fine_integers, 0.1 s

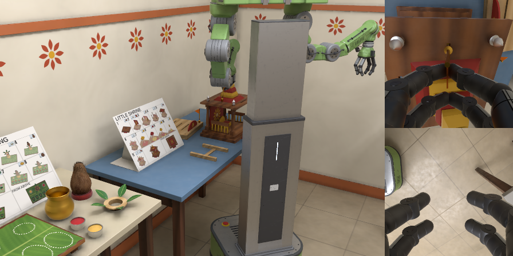R 154 -707 401, 0 0 -100, 9 -100 0, 40, tips 18 -28 147, 18 28 147, -18 27 147, -18 -27 147. L 364 68 321, 27 0 -96, 70 68 20, 0, tips 19 3 146, 18 -7 146, -18 -4 145, -18 5 145. Base. Camera -1777 885 895, 90 -26 -34, -28 -96 0
15447,-70675,40072,-31359,-1434,38,4024,1800,-2820,14710,1842,2804,14689,-1842,2682,14661,-1842,-2707,14655,36393,6803,32053,11488,26477,1628,0,1879,345,14606,1842,-730,14613,-1842,-416,14539,-1842,518,14511,0,0,0

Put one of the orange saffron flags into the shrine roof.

15489,-70714,40050,-31362,-1434,44,3997,1876,-2829,14706,1842,2777,14685,-1842,2655,14642,-1842,-2719,14649,36559,6796,31504,11696,26782,1968,0,1922,-2260,12904,1742,3069,11913,-1842,3069,11989,-1842,-2862,12075,11,-14,-4
